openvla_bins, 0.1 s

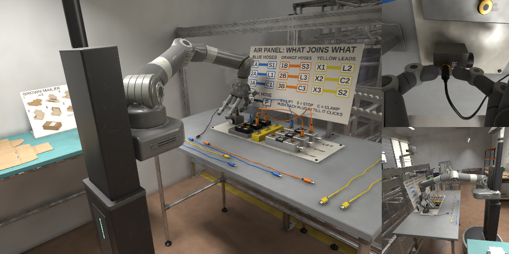R 271 -83 1557, -4 90 43, -79 24 -56, 20, tips 0 -23 158, 30 122 160, 0 21 160, -30 124 158. Base. Camera 521, -8 -94 -32

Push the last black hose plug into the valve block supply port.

131 122 121 128 128 128 46 128 128 128 128 128 128 128 128 128 128 128 128 128 128 128
